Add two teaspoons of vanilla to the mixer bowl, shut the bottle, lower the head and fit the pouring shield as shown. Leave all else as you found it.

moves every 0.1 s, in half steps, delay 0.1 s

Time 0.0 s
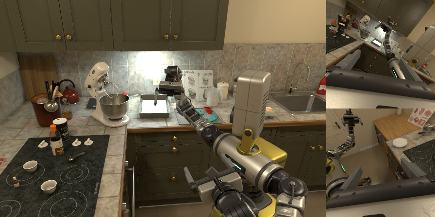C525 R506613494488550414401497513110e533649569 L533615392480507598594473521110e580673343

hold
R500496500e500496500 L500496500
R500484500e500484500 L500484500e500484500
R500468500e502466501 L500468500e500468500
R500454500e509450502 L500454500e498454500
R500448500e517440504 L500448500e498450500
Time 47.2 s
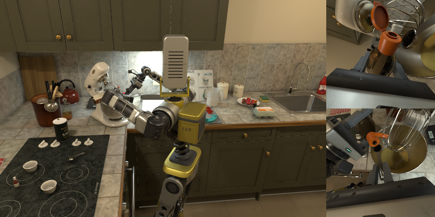C525 R435653632436574479469500595014e529653654 L401650622420505559512599508059e434617525

hold
hold
hold
hold
hold
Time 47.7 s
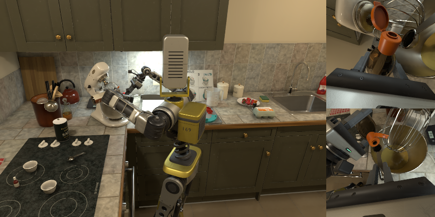C525 R435653632436574479469500595014e529653654 L401649622419505559512599507059e434617525

hold
hold
hold
hold
hold
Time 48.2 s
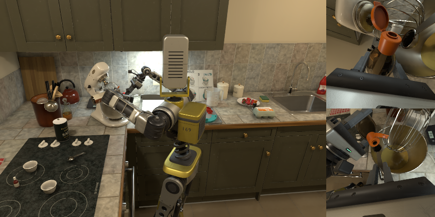C525 R435653632436574479469500595014e529653654 L401650622420505559512599507059e434617525

hold
hold
hold
hold
hold
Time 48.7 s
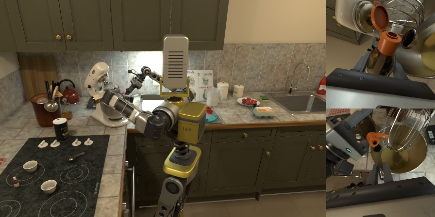C525 R435653632436574479469500595014e529653654 L401650622420505559512599507059e434617525

hold
hold
L500498500499500502500
hold
hold
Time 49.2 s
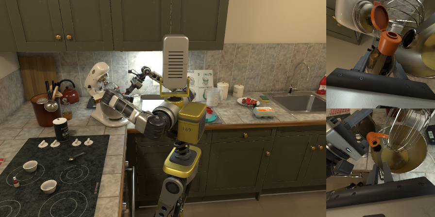C525 R435653632436574479469500595014e529653654 L401650622419505559511599507059e434617525

hold
hold
hold
hold
hold
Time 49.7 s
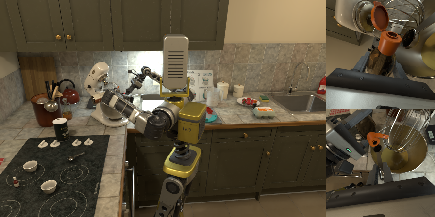C525 R435653632436574479469500595014e529653654 L401649622419505559511599507059e434617525

hold
hold
hold
hold
hold
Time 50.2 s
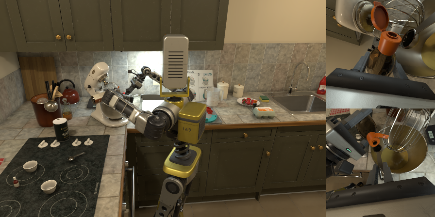C525 R435653632436574479469500595014e529653654 L401649622419505559511599507059e434617525

hold
hold
hold
hold
hold
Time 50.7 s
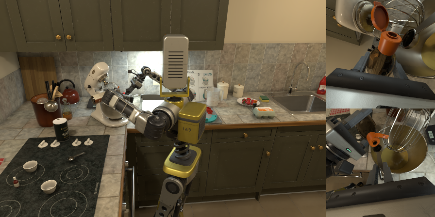C525 R435653632436574479469500595014e529653654 L401649622419505559511599507059e434617525

L500496498499500502500
hold
hold
L502500500
hold
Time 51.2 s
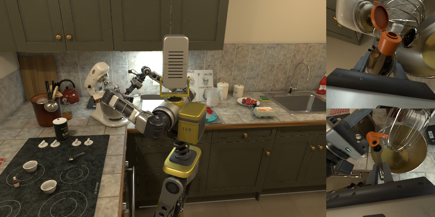C525 R435653632436574479469500595014e529653654 L401649622419504559510599507059e434616525

hold
hold
hold
hold
hold
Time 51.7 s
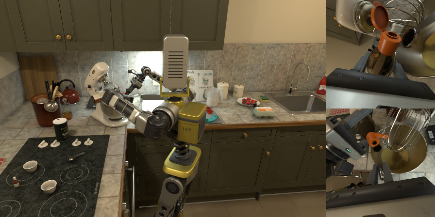C525 R435653632436574479469500595014e529653654 L401649622419504559510599507059e434616525

hold
hold
L500498500
hold
hold
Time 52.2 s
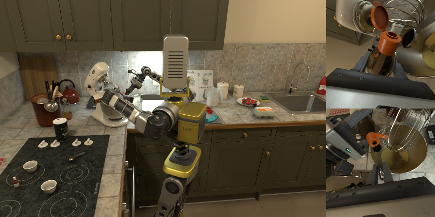C525 R435653632436574479469500595014e529653654 L401649622419504559510599507059e434616525

hold
L500502500503500495500
L502506500506500492500
L500504500505500495500
L500500500
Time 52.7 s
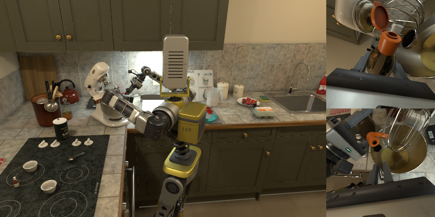C525 R435653632436574479469500595014e529653654 L401650622420506559514599509059e433617525

hold
hold
hold
hold
hold
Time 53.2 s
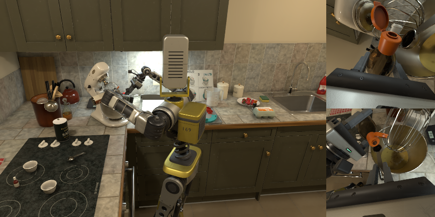C525 R435653632436574479469500595014e529653654 L401650622420506559515598510059e433618525

hold
hold
hold
hold
hold
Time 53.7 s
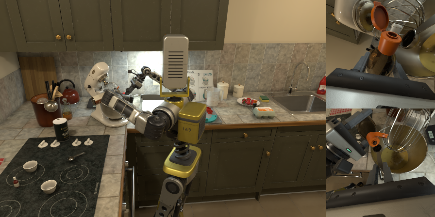C525 R435653632436574479469500595014e529653654 L401650622420506559515598510059e433617525

hold
hold
hold
hold
hold
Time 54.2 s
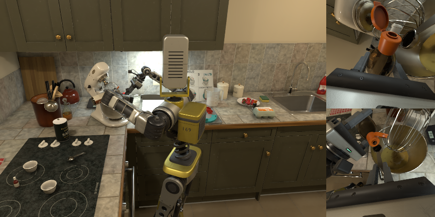C525 R435653632436574479469500595014e529653654 L401650622420506559515598510059e433617525

hold
hold
hold
hold
hold
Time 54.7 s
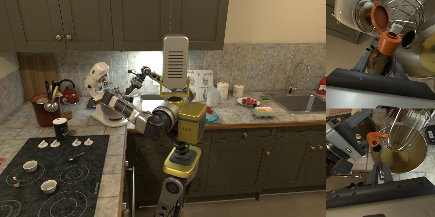C525 R435653632436574479469500595014e529653654 L401650622420506559515598510059e433617525

hold
L498498499501500498500
R502500500498502499500 L495498497503500495500
R502500500493504498500 L492496494504500493500
R500500498486504495500 L490494492506500492500
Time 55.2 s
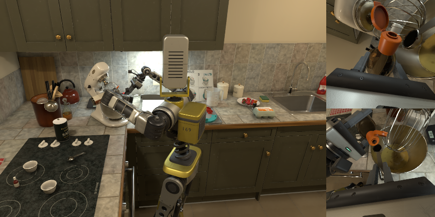C525 R435653632436574479469500595014e529653654 L400650622420507559517598511059e433618524

R500502498477502491500 L492496494505502495500
R500502500470500489500
R500502500466500488500 L498498500500500500500
R500502500464500489500 L500498500
R500500500464500487500
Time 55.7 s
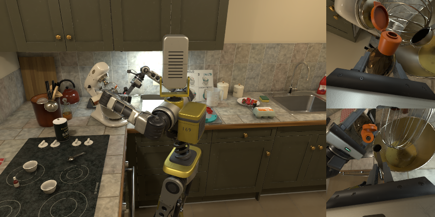C525 R435654632442573464472524593014e527655654 L399650621421509560521597514059e431617522

R500500498464500487500
R500500498464500489500
R500502500464500489500
R500502500464500487500
R500502500465500486500 L500498500
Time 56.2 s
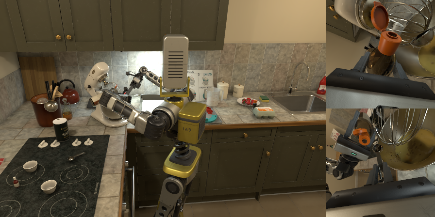C525 R435654632450562440476557578014e523657652 L399650621421509560522597514059e431617522

R500502500466500488500
R498500500464500489500
R500500500464500489500
R500502500464500489500
R500502500464500487500
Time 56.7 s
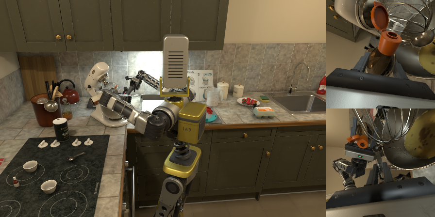C525 R435655632456543421484582554014e520661650 L399650621421509560522597514059e431617522

R498500500464500487500
R498500500465500486500
R500502500466500488500
R500500502473500490500
R500500502480500493500
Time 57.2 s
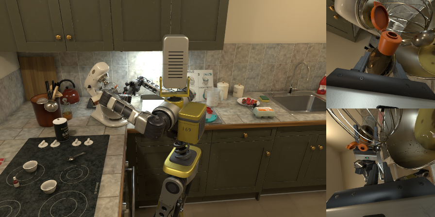C525 R435655632460520411495597523014e517665648 L399650621421509560522597514059e431617522

hold
hold
R500498500507500502500
R500498498516500506500
R501498498525500510500
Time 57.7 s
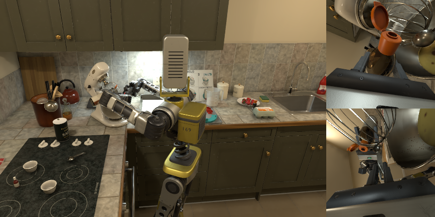C525 R435655633460514409498599516014e517666647 L399650621421509560521597514059e431617522

R501500498532500512500
R502500500536500511500
R502498500536500511500
R502498500536500513500
R502498500536500513500
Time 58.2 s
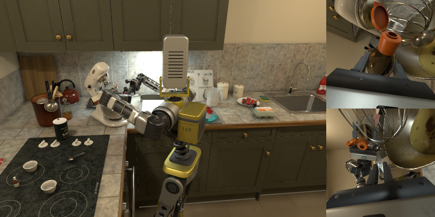C525 R435655632457538418487587547014e520661650 L399650621421509560521597514059e431617522

R502498500536500513500
R502498500534500512500
R501498498534500512500
R500498500536500513500
R500498500536500513500 L502500501499500502500
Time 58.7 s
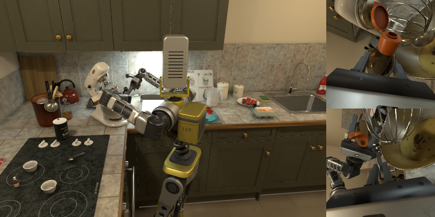C525 R435654632452556432479567571014e522658652 L399650621421509560521597514059e431617522

R502498500536500511500e509494504 L505500503
R502498500536500511500 L505502503497500505500
R502498500535500514500 L507502502496500507500e509494510
R500498500535500514500 L507502504496500507500
R502498500536500513500 L508502506495500505500
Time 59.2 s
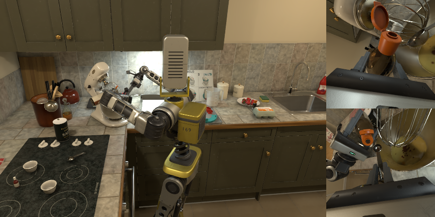C525 R435654632445570455473536589014e526656653 L400650621420507560518597513059e432617523

R502498500536500511500 L505502503495500505500
R500498500534500512500 L504500501497500505500
R500498498525500510500 L502496500497500505500
R502498500516500506500
R502498500509500502500 L500496500499500502500
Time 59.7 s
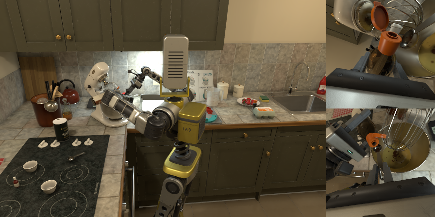C525 R435654632437574478471504596014e529653654 L401651622420506560514599510059e434617525

L500498500499500502500
R500500500
hold
hold
hold
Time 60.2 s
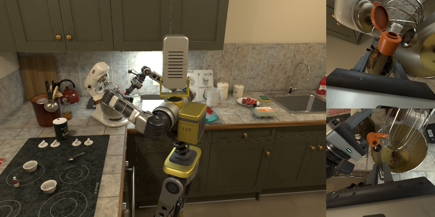C525 R436653632436575480471500596014e529653654 L401651622420505560513599509059e434617525

hold
hold
hold
hold
L502496500499500502500
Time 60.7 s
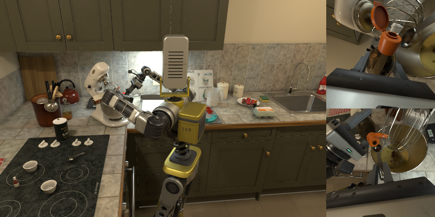C525 R436653632436575480471500596014e529653654 L401651622420505560513599509059e434617525

hold
L504494499497500503500
hold
L502496500499500502500
hold
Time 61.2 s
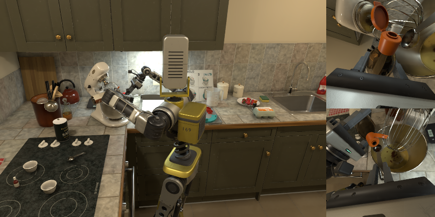C525 R436653632436575480471500596014e529653654 L401650622420505560512599508059e434616525

hold
hold
hold
hold
hold
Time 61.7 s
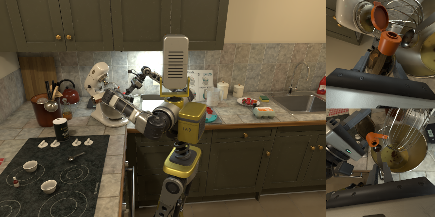C525 R436653632436575480471500596014e529653654 L401650622420505560511599507059e434616525

hold
hold
hold
hold
hold
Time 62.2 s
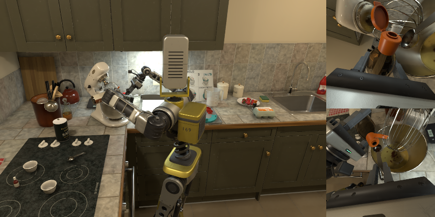C525 R436653632436575480471500596014e529653654 L401650622420505560511599507059e434616525

hold
hold
hold
hold
hold
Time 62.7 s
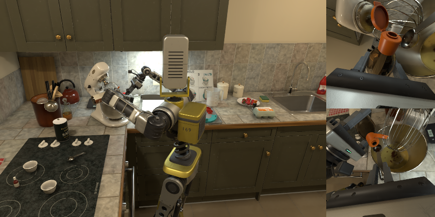C525 R436653632436575480471500596014e529653654 L401650622420505560511599507059e434616525

hold
L500498500499500502500
hold
hold
hold
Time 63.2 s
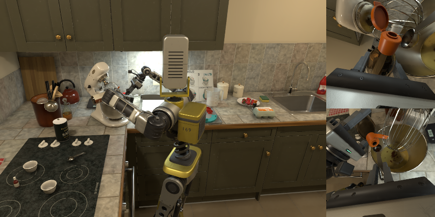C525 R436653632436575480471500596014e529653654 L401650622420504560511599507059e434616525

hold
hold
hold
hold
hold
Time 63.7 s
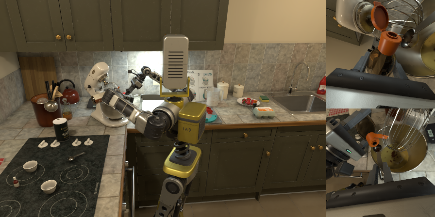C525 R436653632436575480471500596014e529653654 L401650622420504560511599507059e434616525

hold
hold
hold
hold
hold
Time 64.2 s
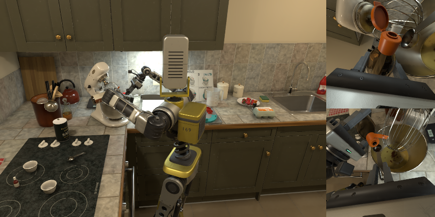C525 R436653632436575480471500596014e529653654 L401650622420504560511599507059e434616525

hold
hold
hold
hold
hold
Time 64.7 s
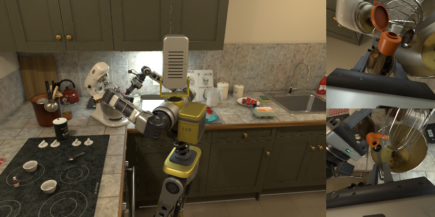C525 R436653632436575480471500596014e529653654 L401650622420504560511599507059e434616525

hold
L500496500499500502500
hold
hold
hold
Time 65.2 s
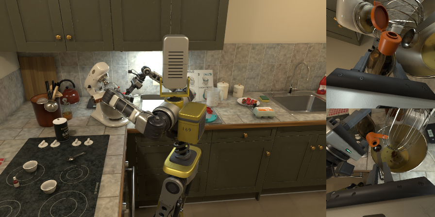C525 R436653632436575480471500596014e529653654 L401649622420504560510599507059e434616525

hold
hold
hold
hold
hold
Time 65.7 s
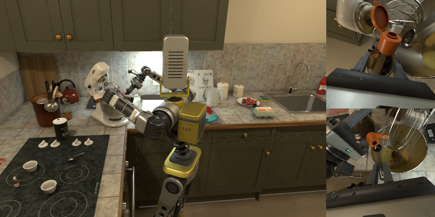C525 R436653632436575480471500596014e529653654 L401649622420504560510599507059e434616525

hold
hold
hold
hold
hold
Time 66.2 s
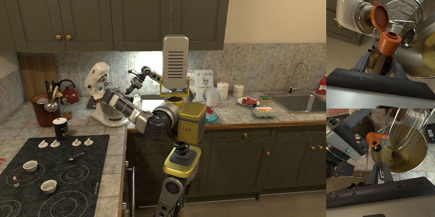C525 R436653632436575480471500596014e529653654 L401649622420504560510599507059e434616525

hold
hold
hold
hold
hold
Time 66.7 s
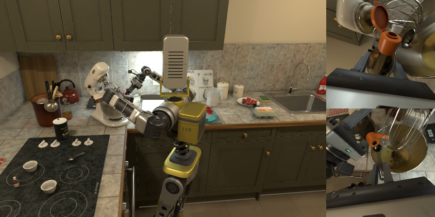C525 R436653632436575480471500596014e529653654 L401649622420504560510599507059e434616525

hold
hold
hold
hold
hold
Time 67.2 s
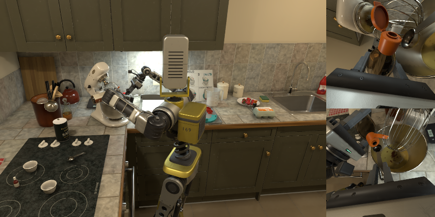C525 R436653632436575480471500596014e529653654 L401649622420504560510599507059e434616525

hold
hold
hold
hold
hold
